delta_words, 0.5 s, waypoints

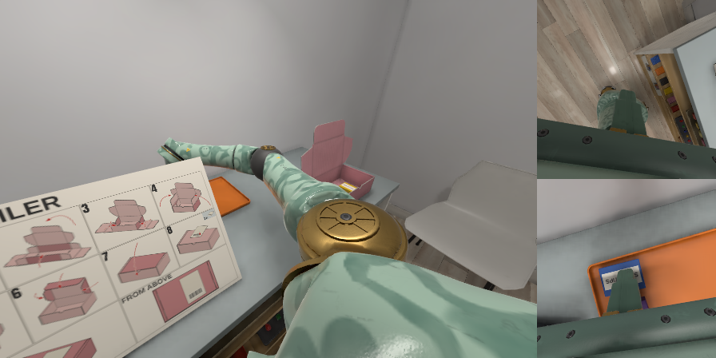R -337 399 581, -27 90 35, 81 1 59, 0. L -320 270 -238, -17 98 6, 3 -6 100, 0. Base. Head -73 31. Camera 428, 0 51 86, 100 0 0

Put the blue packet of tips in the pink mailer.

R right 9 up 10 away 7 tipaway 0 L right 0 B500500500
